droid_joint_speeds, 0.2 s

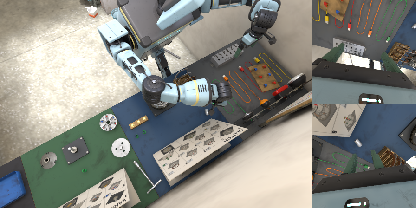R joints 126 6 -100 68 -73 85 -73, 556 1 137, -9 4 -99, -74 -68 4, 42. L joints 129 62 -79 113 -77 108 -127, 443 317 259, 1 2 -100, -1 -100 -2, 110. Torso joints 395. Base. Camera 686 -441 1053, -31 21 -93, 58 82 -1

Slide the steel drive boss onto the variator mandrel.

[-0.31, -0.24, 0.06, -0.59, -0.06, 0.06, -1.39, 0.62, 0.00, 0.00, 0.00, 0.00, 0.00, 0.00, 0.00, 0.00, 0.000, 0.000, 0.000, 0.00]
